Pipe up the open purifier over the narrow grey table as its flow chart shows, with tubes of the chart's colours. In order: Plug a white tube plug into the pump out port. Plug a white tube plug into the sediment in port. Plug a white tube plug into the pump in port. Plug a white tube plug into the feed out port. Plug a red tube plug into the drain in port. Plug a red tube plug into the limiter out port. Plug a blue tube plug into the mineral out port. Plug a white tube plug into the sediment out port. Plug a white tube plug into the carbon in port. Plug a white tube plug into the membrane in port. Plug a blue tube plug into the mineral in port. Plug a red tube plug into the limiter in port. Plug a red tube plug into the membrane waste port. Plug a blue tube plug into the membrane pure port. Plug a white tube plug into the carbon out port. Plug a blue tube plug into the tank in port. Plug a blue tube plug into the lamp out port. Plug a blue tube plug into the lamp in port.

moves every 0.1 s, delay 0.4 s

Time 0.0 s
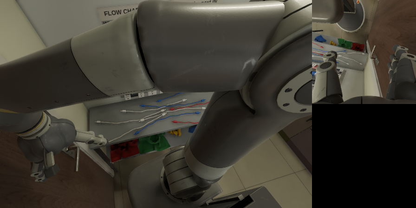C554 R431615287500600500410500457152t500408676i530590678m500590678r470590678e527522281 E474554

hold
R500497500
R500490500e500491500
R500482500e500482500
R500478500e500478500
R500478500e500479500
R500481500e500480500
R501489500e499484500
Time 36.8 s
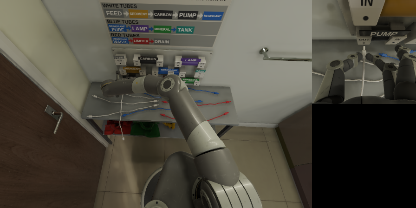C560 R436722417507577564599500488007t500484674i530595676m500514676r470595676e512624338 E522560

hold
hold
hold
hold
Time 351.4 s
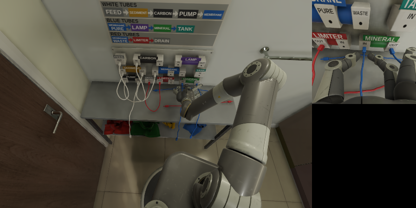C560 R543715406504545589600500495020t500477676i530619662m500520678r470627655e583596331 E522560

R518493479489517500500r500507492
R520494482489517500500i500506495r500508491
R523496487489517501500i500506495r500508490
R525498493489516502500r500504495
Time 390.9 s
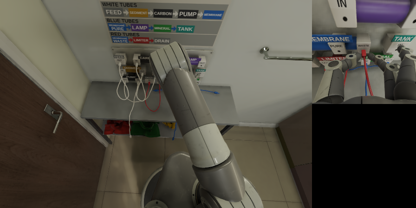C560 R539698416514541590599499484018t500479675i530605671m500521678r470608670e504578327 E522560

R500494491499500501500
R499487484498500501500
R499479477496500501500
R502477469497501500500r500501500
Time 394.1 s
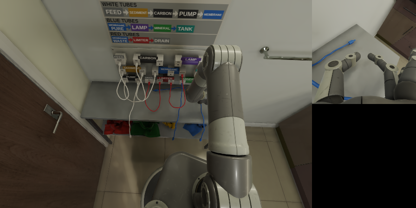C560 R597723393571563532553482417020t500478675i530625657m500521678r470625657e546587338 E522560

R511503506497495504500
R505502503
R502501501500499501500
hold
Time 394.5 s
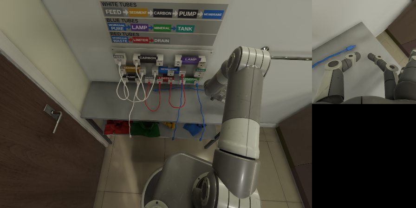C560 R614729402553578534569484430020t500478675i530625657m500521678r470625657e565587335 E522560

R500500499
hold
hold
R500502510
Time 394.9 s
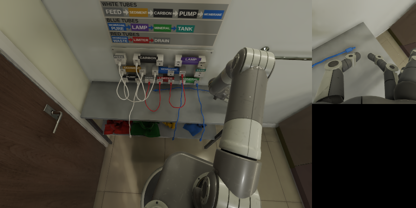C560 R616730404549580534572484432020t500478675i530625657m500521678r470625657e569588335 E522560

R500506521
R499513532
R499519536
R499518524
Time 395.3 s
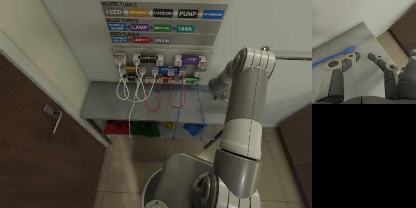C560 R616730404549580534572484432020t500478675i530625657m500521678r470625657e569588335 E522560

R501513508
R500506498
R499502491
R498500480
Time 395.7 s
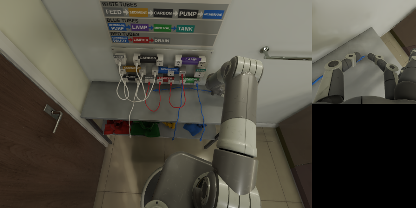C560 R616736417549580534572484432020t500478675i530625657m500521678r470625657e569599337 E522560

R499500471
R499499474t500499501e500487498
R499498481
R500490492
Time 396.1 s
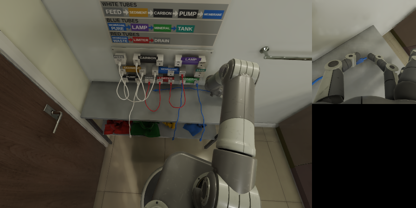C560 R616739415549580534572484432020t500478675i530625657m500521678r470625657e568602338 E522560

R500482499
R500485502
hold
R501500500
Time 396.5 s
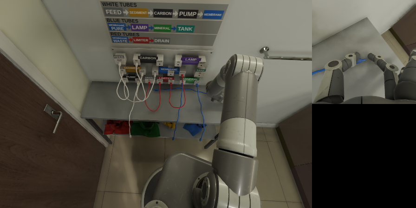C560 R615738405549580534572485433021t500477676i530625657m500521678r470625657e567596337 E522560

hold
hold
R501498498503502499500
R501497497506504498500
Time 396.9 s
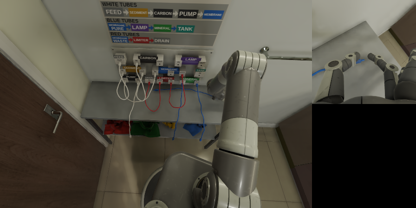C560 R615734406549580534572485432021t500477676i530625657m500521678r470625657e567592337 E522560

R501495496510508498500
R502493495513511498500
R502492495513513498500
R501493495512514498500
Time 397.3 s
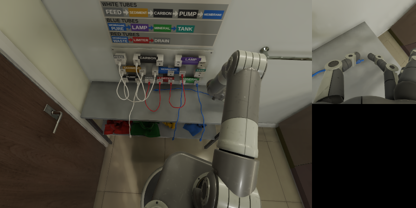C560 R616733405551578536570486430021t500477676i530625657m500521678r470625657e567592336 E522560

R500493495510515499500
R499494496509516500500
R499494498507517502500
R498495497505518504500
